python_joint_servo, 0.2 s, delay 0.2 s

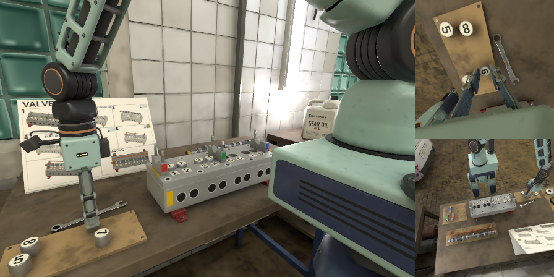R joints -54 51 -9 94 12 36 -51, 386 391 872, 0 0 -100, 100 0 0, 29. Torso joints 440. Base. Camera -89 393 1159, 81 -52 -27, -53 -85 2
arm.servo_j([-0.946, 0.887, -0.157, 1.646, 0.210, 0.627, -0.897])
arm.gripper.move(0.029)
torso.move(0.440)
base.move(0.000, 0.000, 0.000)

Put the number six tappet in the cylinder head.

arm.servo_j([-0.965, 0.714, -0.209, 1.700, 0.203, 0.750, -0.916])
arm.gripper.move(0.021)
